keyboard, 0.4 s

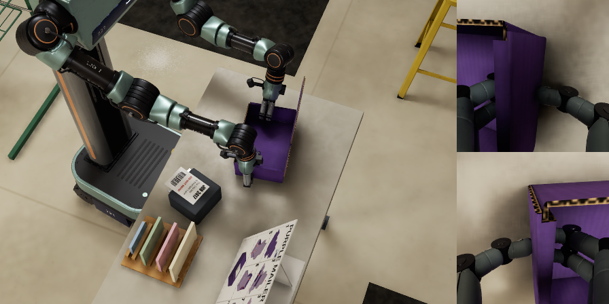R 20 1748 957, 12 99 6, 21 -8 97, 5, tips 0 -8 127, 12 14 130, -12 14 130. L 69 1750 1179, -18 93 -31, 19 34 92, 6, tips 0 11 127, 12 -12 131, -12 -12 131. Base. Camera 1767, -3 86 51, 100 3 0

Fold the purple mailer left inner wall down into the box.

R> x5 L> r3 w1 k8 j1 x6 thumb 0 1 1 index 0 2 -2 middle 0 2 -1
